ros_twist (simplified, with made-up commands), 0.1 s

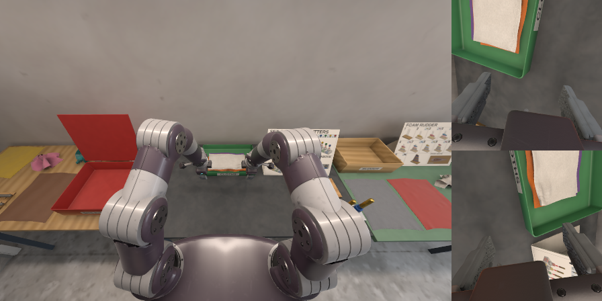R 499 -123 159, 39 1 -92, 92 1 40, 94. L 500 115 157, 38 0 -92, -92 1 -38, 94. Base. Head 0 48. Camera 21 0 838, 67 0 -74, 0 -100 0

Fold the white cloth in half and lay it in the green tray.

right_twist: {linear: {x: -0.121, y: -0.059, z: 0.068}, angular: {x: 0.01, y: 0.20, z: -0.02}}
right_gripper: {position: 0.094}
left_twist: {linear: {x: -0.126, y: 0.063, z: 0.061}, angular: {x: -0.02, y: 0.20, z: 0.01}}
left_gripper: {position: 0.094}
cmd_vel: {linear: {x: 0.000, y: 0.000}, angular: {z: 0.00}}
head: {pan: 0.00, tilt: 0.00}
